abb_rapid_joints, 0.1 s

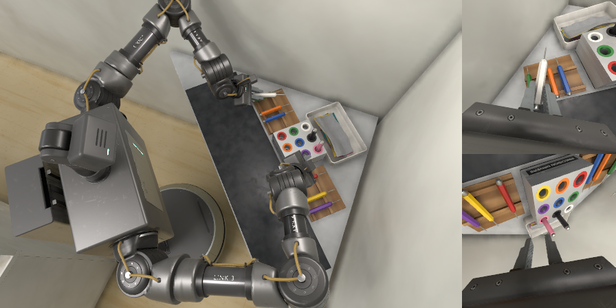R joints 107 29 -112 113 -47 -29 -13, 625 -117 988, 65 28 -70, -10 95 29, 25. L joints 103 34 -116 121 -61 -44 143, 592 217 931, 70 -3 -71, -35 -88 -31, 16. Torso joints 693. Base. Camera 308 -351 1969, 8 35 -93, 93 -37 -6
T_ROB_R: MoveAbsJ [107.4,29.3,-111.9,112.7,-46.9,-29.3,-12.6], vmax, fine, tool0;
T_ROB_R: g_MoveTo 24.9;
T_ROB_L: MoveAbsJ [103.4,33.5,-116.0,121.1,-61.1,-44.1,143.3], vmax, fine, tool0;
T_ROB_L: g_MoveTo 15.9;
Set_torso [692.6];
Set_base [0.0,0.0,0.0];

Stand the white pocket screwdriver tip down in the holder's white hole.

T_ROB_R: MoveAbsJ [107.9,31.2,-111.1,115.8,-49.4,-30.5,-1.2], vmax, fine, tool0;
T_ROB_L: MoveAbsJ [105.7,33.4,-117.2,122.7,-61.0,-43.1,135.5], vmax, fine, tool0;
T_ROB_L: g_MoveTo 10.2;
Set_torso [691.8];
Set_base [-0.2,0.0,0.0];
